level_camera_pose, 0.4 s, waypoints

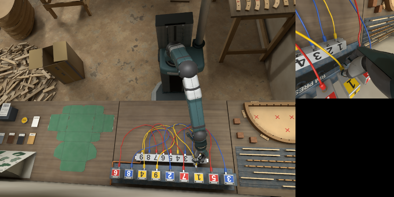R 129 1232 59, -47 56 -68, 80 60 -5, 2, tips 10 35 125, 16 58 126, 7 45 63. Base. Camera 1388, -13 92 37, 99 14 0
R532808265453556432580560495002t500500500i500500500m500500500 B500500500

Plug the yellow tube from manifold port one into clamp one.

R532809264453556432580560495000t505514496i502486496
